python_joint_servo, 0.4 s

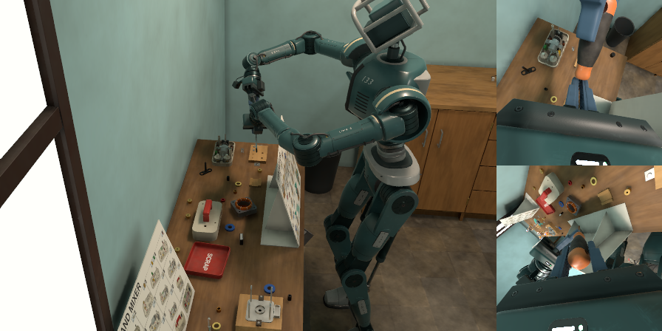R joints 74 63 -80 95 -52 65 -133, 467 -205 281, -1 74 -67, -47 -59 -65, 33. L joints 74 11 -84 82 -91 53 -25, 467 -140 230, 0 -63 -78, -100 0 0, 5. Torso joints 476. Base. Camera 654 1619 1275, -8 -82 -56, -100 8 2
right.servo_j([1.292, 1.104, -1.394, 1.651, -0.914, 1.142, -2.321])
right.gripper.move(0.033)
left.servo_j([1.286, 0.187, -1.475, 1.426, -1.590, 0.934, -0.429])
left.gripper.move(0.005)
torso.move(0.476)
base.move(0.000, 0.000, 0.000)

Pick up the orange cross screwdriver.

right.gripper.move(0.000)
left.servo_j([1.286, 0.190, -1.475, 1.431, -1.591, 0.933, -0.425])
left.gripper.move(0.030)
